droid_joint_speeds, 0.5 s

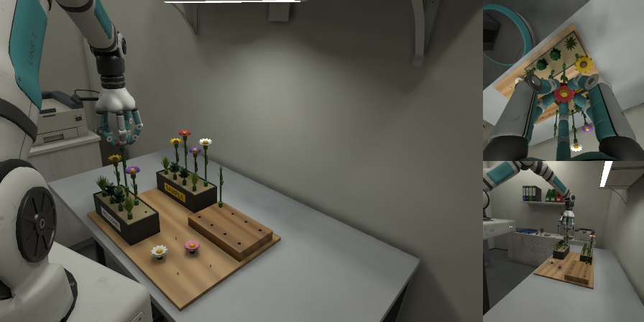R joints -36 37 81 0 63 52, 560 364 266, -1 -1 -100, 96 -27 -1, 33, tips 0 -23 146, 23 -8 146, 15 21 146, -14 20 146, -22 -7 146. Torso joints 748. Camera -31 -311 589, 82 40 -41, 46 -89 4

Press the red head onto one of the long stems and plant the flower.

[0.00, 0.02, 0.01, 0.00, -0.02, 0.00, 0.89, 0.000, 0.000, 0.000, 0.000, 0.000, 0.000, 0.000, 0.000, 0.000, 0.000, 0.000, 0.000, 0.000, 0.000, 0.000, 0.000]
